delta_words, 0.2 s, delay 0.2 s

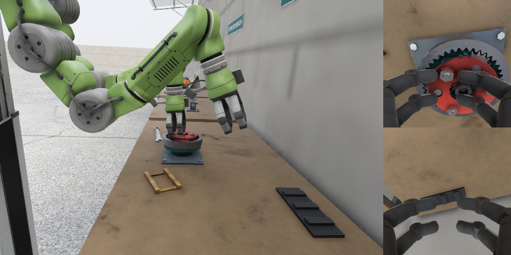R 120 149 561, 42 91 0, 18 -8 98, 25, tips 18 -21 131, 18 21 130, -18 20 131, -18 -20 131. L -40 257 847, 11 99 -2, 9 1 100, 25, tips 18 20 131, 18 -20 131, -18 -20 130, -18 20 131. Base. Camera 346, 1 26 97, 100 -5 0

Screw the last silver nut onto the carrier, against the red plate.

R right 0 open 1t500500500i500501500m500500500r500500500 L left 6 away 15 ccw 52 open 1t500500500i500499500m500501500r500500500 B500500500
